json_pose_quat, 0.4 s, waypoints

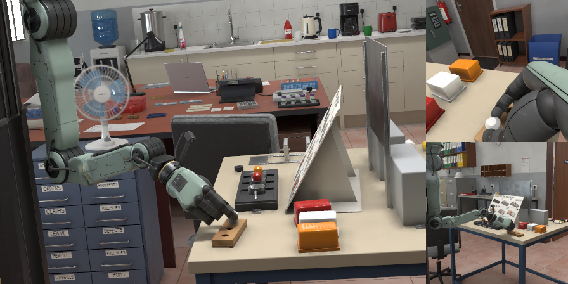R 541 -278 45, 72 12 -68, 17 -99 0, 8, tips 20 36 148, 21 74 149, 8 52 87, -13 49 77. Base. Camera 656 -1916 557, -8 98 -20, 99 7 -9
{"arm": {"position": [0.541, -0.278, 0.045], "rotation": [0.034, -0.914, -0.078, -0.396], "gripper": 0.008, "thumb": [0.020, 0.036, 0.148], "index": [0.021, 0.074, 0.149], "middle": [0.008, 0.052, 0.087], "ring": [-0.013, 0.049, 0.077]}, "base": [0.000, 0.000, 0.000]}

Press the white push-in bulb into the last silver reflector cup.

{"arm": {"position": [0.542, -0.273, 0.073], "gripper": 0.000, "thumb": [0.021, 0.050, 0.144], "index": [0.023, 0.062, 0.146], "middle": [0.008, 0.052, 0.080], "ring": [-0.013, 0.049, 0.072]}}
